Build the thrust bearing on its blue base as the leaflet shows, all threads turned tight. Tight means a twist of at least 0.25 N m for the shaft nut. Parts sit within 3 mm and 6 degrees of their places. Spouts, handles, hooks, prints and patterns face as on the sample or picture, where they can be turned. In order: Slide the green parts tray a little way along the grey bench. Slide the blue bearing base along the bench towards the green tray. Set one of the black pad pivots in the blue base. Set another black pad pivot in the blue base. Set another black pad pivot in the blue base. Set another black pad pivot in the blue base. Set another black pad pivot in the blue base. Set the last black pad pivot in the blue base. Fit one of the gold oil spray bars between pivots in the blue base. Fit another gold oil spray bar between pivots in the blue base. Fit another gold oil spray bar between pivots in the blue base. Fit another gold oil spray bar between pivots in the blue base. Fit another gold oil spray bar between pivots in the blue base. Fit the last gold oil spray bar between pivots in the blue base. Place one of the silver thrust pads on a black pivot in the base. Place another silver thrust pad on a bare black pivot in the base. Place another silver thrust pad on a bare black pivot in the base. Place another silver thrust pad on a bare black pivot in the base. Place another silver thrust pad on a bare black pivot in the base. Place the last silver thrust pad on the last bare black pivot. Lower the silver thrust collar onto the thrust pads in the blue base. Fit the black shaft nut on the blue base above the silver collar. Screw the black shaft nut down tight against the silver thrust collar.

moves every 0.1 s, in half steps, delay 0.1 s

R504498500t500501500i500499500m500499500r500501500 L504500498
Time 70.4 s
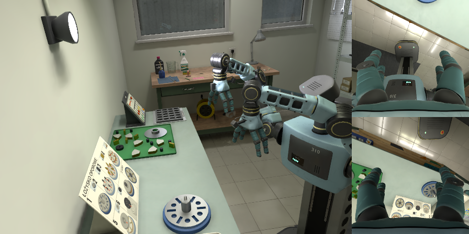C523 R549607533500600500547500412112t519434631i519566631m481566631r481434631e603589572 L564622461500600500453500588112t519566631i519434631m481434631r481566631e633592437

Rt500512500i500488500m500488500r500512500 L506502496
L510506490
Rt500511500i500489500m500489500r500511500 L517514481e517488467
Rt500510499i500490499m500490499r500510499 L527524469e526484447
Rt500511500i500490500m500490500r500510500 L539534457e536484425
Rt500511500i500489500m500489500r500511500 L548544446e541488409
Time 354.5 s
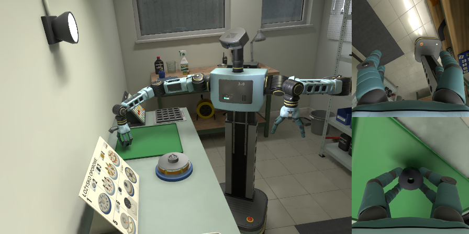C523 R410680592500600500436500577030t519478630i519524631m481525631r481477630e466611643 L627641515500600500409500543112t519566631i519434631m481434631r481566631e697598543

R586454428500474500500
R599462418500470500500e496490492
R604466414501468498500
R605468412499464497500
R605468412499462497500
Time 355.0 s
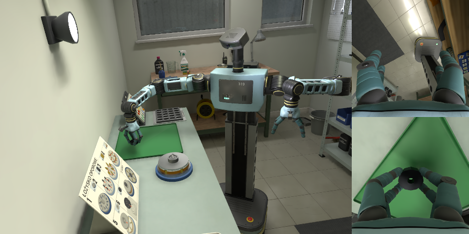C523 R428671576499600501422499562030t519478630i519524631m481525631r481477630e466608643 L627641515500600500409500543112t519566631i519434631m481434631r481566631e697598543

R605468412498462499500
R605468412498462499500
R605468412500462500500t499522491i501463481m501462480r501535482
R604470414500462500500
R604470414500464500500
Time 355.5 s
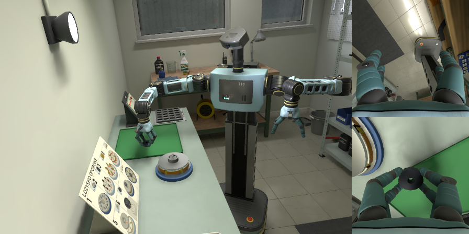C523 R451665557500600501407499537030t519478630i519524631m481525631r481477630e465610634 L627641515500600500409500543112t519566631i519434631m481434631r481566631e697598543

R604470414498464499500
R601468414498466499500e512500413
R600468416498468499500e517494409
R592474423500472500500
R584482432500476500500
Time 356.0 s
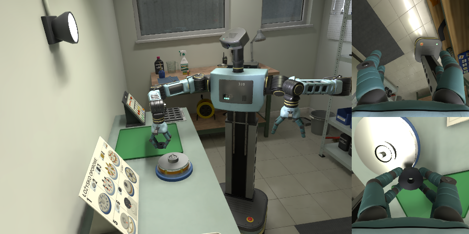C523 R472659538500600500401500512030t519478630i519524630m481524631r481477630e467611616 L627641515500600500409500543112t519566631i519434631m481434631r481566631e697598543

R569494446498480499500
R554504457498484499500
R534514475
R518520488
R507518497500498500500
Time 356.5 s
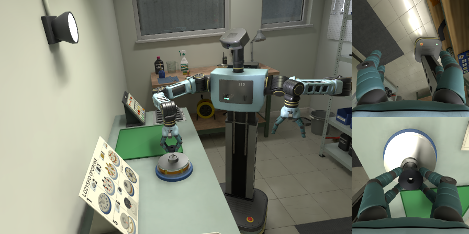C523 R485659527500600500400500499030t519478630i519524630m481524631r481477630e471611603 L627641515500600500409500543112t519566631i519434631m481434631r481566631e697599543

R502514501i501463480m501462480r501536481
Ri501463480m501462480r501536482
R501504503498500499500
hold
Ri501463480m501462480r501536481
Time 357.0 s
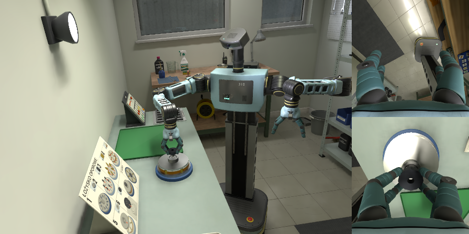C523 R485662527500600500400500499030t519478630i519524630m481524631r481477630e472612602 L627641515500600500409500542112t519566631i519434631m481434631r481566631e697599543

Ri501463480m501462480r501536481
Ri501463481m501462480r501536482
Ri501463481m501462480r501536482
Ri501463481m501462480r501536482
Ri501463481m501462480r501536482
Ri501463481m501462480r501536482
Rt499522492i501463481m501462480r501536482
R499498504i501463481m501462480r501536482
Ri501463480m501462480r501536481
Ri501463480m501462480r502536481
Ri502463480m502462480r502536481
Ri502463480m502462480r502536481
Ri502463480m502462480r502536481
Ri502463480m502462480r502536481
R499500502i502463480m502462480r502536481
R497504501i502463480m502462480r502536481
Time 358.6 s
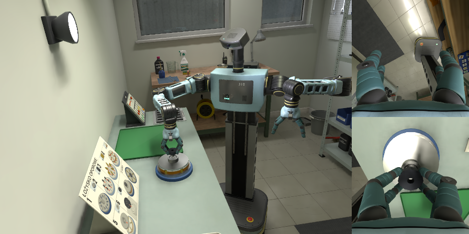C523 R485662527500600500400500499030t519478630i519524630m481524631r481477630e471612603 L627641515500600500409500543112t519566631i519434631m481434631r481566631e697599543

R498508499i502463480m502462480r502536481
R498508499i502463480m502462480r502536481
R500508500i502463480m502462480r502536481
R501508503i502463480m502462480r502536481
R501510503i502463480m502462480r502536481
